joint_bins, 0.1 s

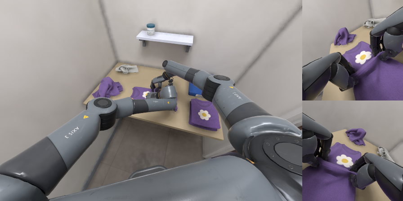R joints 63 37 -67 45 119 -57 -57, 675 -168 31, -15 12 -98, 46 89 3, 0, tips 19 43 120, 25 61 125, 6 59 125, -13 52 121. L joints 74 -5 -94 57 49 -93 150, 573 -121 30, 17 -7 -98, -47 -88 -2, 2, tips 17 -32 123, 24 -51 125, 6 -50 124, -13 -47 121. Torso joints 684. Base. Head -12 52. Camera 125 -16 632, 60 -13 -79, -21 -98 0

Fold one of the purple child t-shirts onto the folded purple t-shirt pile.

130 132 127 134 128 127 133 0 127 122 131 128 131 130 128 130 129 128 128 128 134 132 127 135 135 128 130 0 128 128 128 128 128 128 128 129 129 128 128 128 127 128 128 128 128 128
